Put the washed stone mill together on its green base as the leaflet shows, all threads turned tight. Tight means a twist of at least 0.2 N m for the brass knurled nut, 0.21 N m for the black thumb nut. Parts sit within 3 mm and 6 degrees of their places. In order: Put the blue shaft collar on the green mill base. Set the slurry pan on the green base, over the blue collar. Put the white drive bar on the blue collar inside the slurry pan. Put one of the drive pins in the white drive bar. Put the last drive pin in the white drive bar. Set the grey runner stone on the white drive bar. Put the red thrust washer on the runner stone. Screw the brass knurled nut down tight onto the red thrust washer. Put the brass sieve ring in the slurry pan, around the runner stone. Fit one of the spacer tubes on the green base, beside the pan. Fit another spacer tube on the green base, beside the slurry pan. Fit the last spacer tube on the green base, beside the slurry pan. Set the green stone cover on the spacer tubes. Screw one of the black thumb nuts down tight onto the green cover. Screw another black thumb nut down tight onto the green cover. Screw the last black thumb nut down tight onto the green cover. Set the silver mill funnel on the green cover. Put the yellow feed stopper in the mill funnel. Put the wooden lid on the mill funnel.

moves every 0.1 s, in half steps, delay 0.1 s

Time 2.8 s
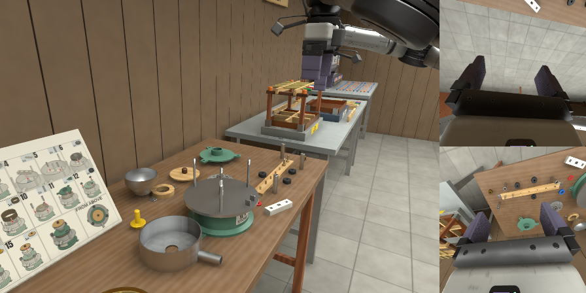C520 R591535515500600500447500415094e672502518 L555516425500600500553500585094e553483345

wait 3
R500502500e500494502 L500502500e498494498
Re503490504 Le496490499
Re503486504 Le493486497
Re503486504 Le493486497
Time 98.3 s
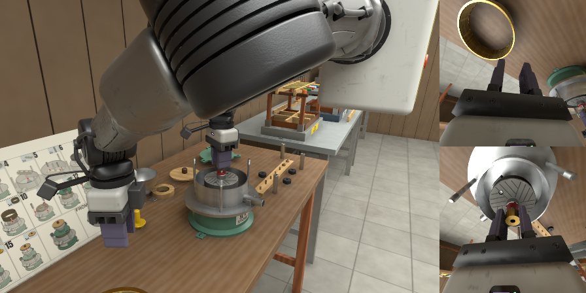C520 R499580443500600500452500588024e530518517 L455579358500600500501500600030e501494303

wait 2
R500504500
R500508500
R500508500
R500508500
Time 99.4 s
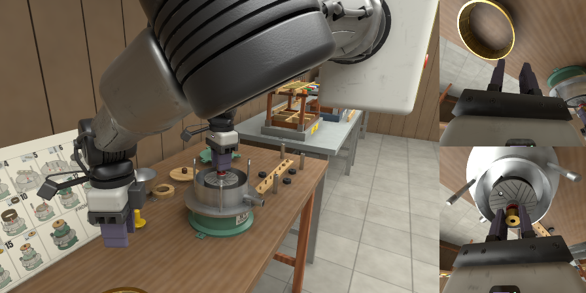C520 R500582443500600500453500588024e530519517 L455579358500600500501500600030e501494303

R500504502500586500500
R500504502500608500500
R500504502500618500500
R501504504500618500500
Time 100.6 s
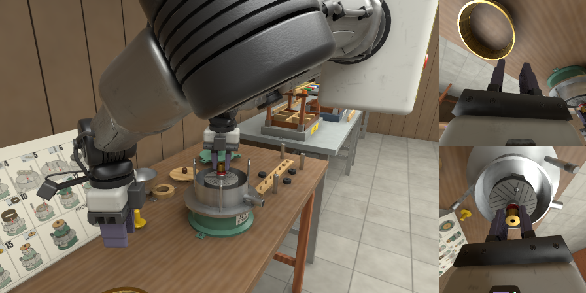C520 R500582443500600500594500465024e541543513 L455579358500600500501500600030e501494303

R504502499498620500500
R502502498498620500500
R502502498498620500500
R502502498498618500500e528542468
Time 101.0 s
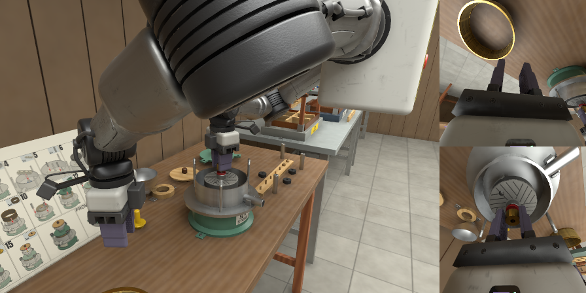C520 R500582443500600500533500406024e547553507 L455579358500600500501500600030e501494303

R502502498498618500500
R500500498498620500500
R500500498498620500500
R500500498498620500500e531536451
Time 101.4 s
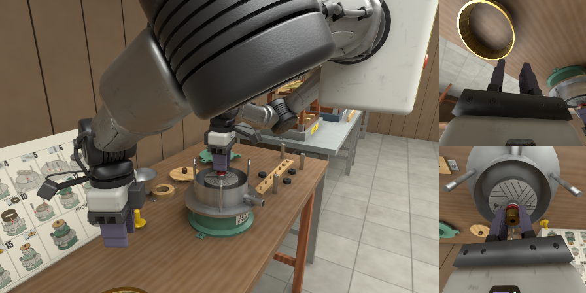C520 R500582443500600500449500414024e554562498 L455579358500600500501500600030e501494303

R500500498498618500500e520522467
R498500498498616500500e507508486
R498500498498598500500e502502498
R498500498498574500500e500500500
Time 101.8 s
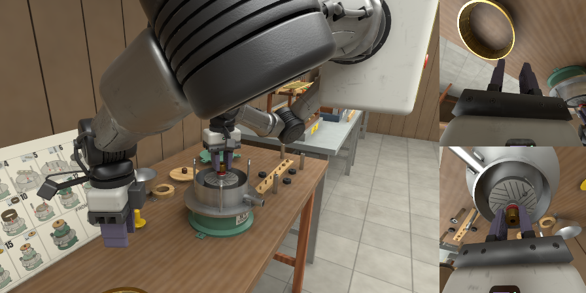C520 R500582443500600500402500482024e556564494 L455579359500600500501500600030e501494303

R498500498498540500500
hold
hold
R500500498498500502510
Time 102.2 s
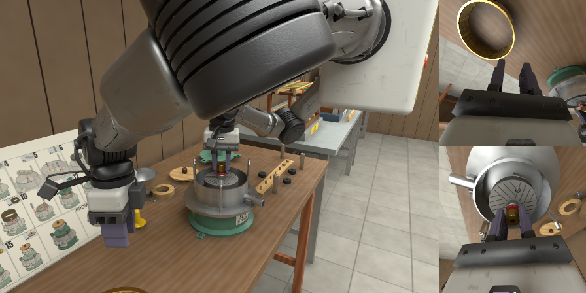C520 R500582443500600500400500507024e556564494 L455579359500600500501500600030e501494303

hold
hold
hold
R500500502500494500500e496494509
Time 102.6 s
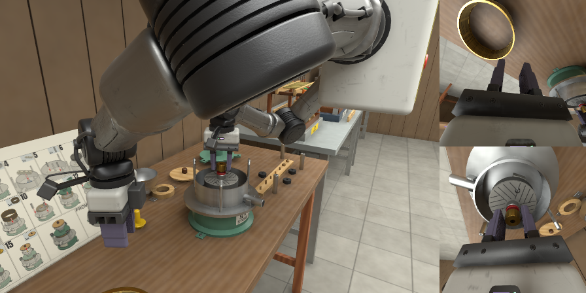C520 R500582442500600500400500507034e556565494 L455579358500600500501500600030e501494303

R500500502500472500500e477474537
R498500500500446500500e454448565
R498500500500418500500e435418583
R501500504502398500500e440412574
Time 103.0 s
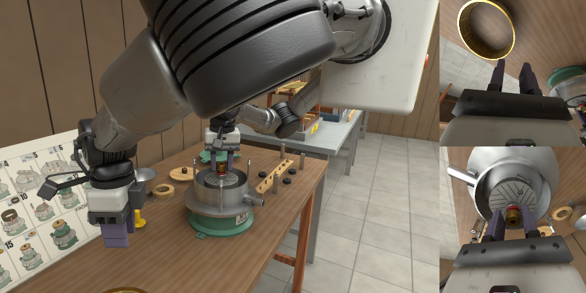C520 R500582442499600500402499479034e548554506 L455579358500600500501500600030e501494303

R501500504502388500500
R502500500500386498500
R502500500500388498500e476454523
R500498502500388500500
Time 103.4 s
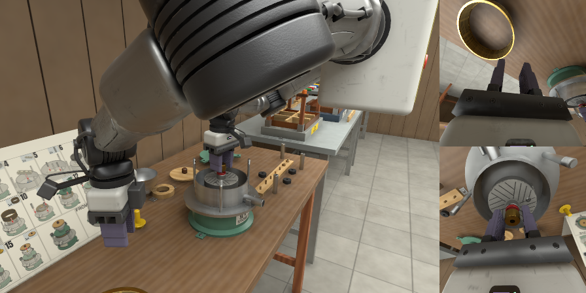C520 R500582442500600500448500414034e541542513 L455579358500600500501500600030e501494303

R498498502500388500500
R500500500500388498500
R500500500500388500500
R500500500500388500500
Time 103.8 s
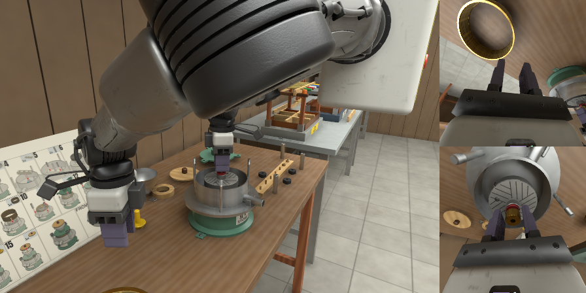C520 R500582443500600500529500404034e536533516 L455579358500600500501500600030e501494303

R500500500500388500500
R500500500500386500500
R500500500500386500500
R500500500500388500500
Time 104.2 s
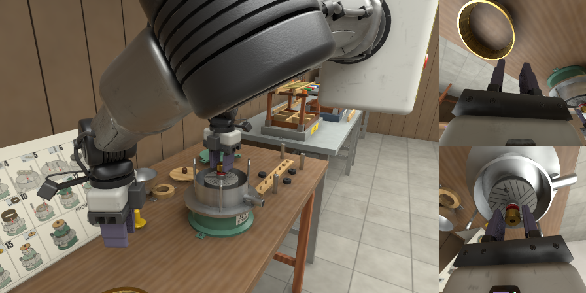C520 R500582443500600500590500457034e533526517 L455579358500600500501500600030e501494303

R500498500500388500500
R500498500500388500500
R500500500500388500500
R500500500500388500500
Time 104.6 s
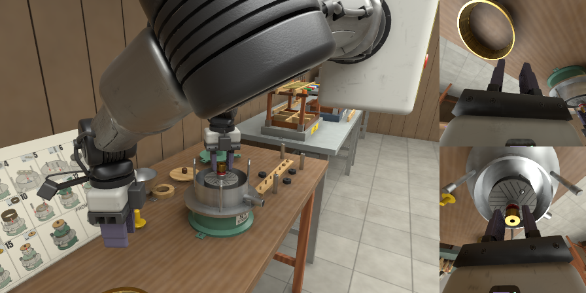C520 R500582443500600499592500538034e530520517 L455579358500600500501500600030e501494303

R500500500500388500500
R500500500500386500500
R500500500500388502500
R500500500500388502500
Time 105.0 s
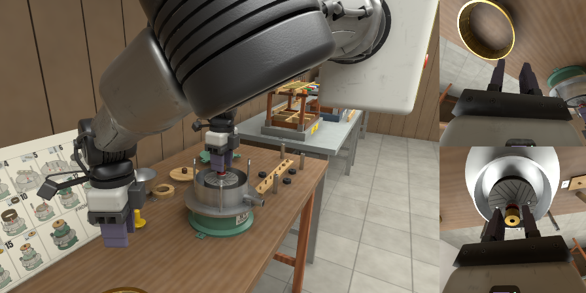C520 R500582443500600500534500594034e528514517 L455579358500600500501500600030e501494303

R500500500500388500500
R500500500500390500500e491470496
R500498500500406500500
R500498500500428500466
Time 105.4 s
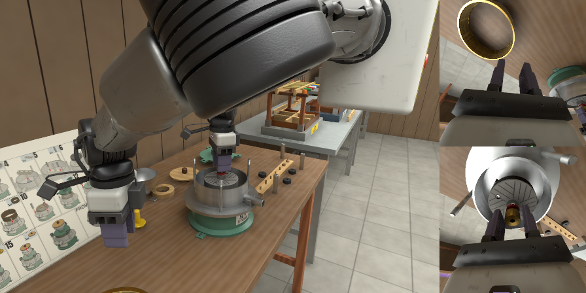C520 R500582443500600500455500589034e527508515 L455579358500600500501500600030e501494303

R500500500500460500500
R500500500500486500500
hold
hold
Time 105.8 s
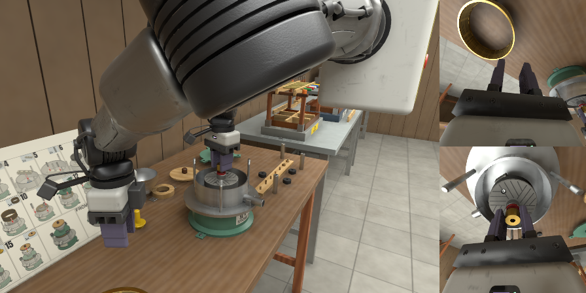C520 R500582443500600500434500575025e526508515 L455579358500600500501500600030e501494303

hold
R500500500500506500500
R500500500500528500500
R500500500500554500500
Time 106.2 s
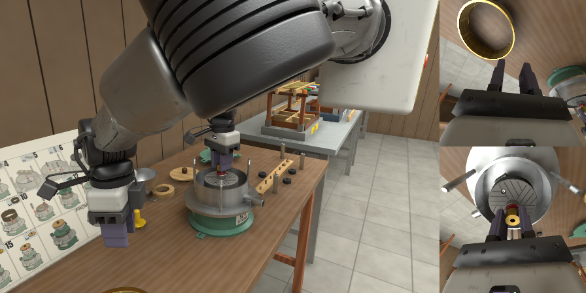C520 R500582443500600500437500578024e526508515 L455579358500600500501500600030e501494303

R500500500500582500500
R500500500500602500500
R500500500500612500500e507522505
R500500500500614500500
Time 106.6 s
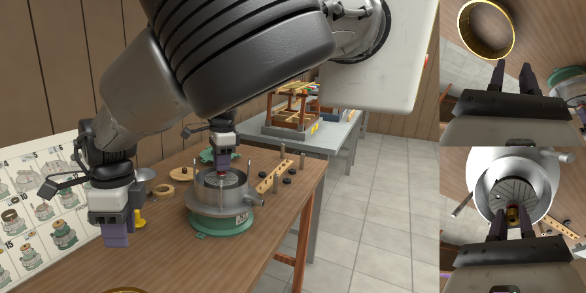C520 R500582443500600500496500600024e528513516 L455579358500600500501500600030e501494303

R500500500500612500500
R500500500500612498500
R500500500500612498500e509522504
R500500500500612500500
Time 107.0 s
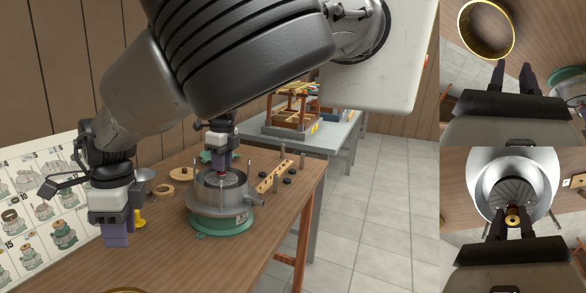C520 R500582443500600500571500570024e530518517 L455579358500600500501500600030e501494303

R500500502500614500500
R500500502498614500500
R500500502500612500500
R500500502500612500500
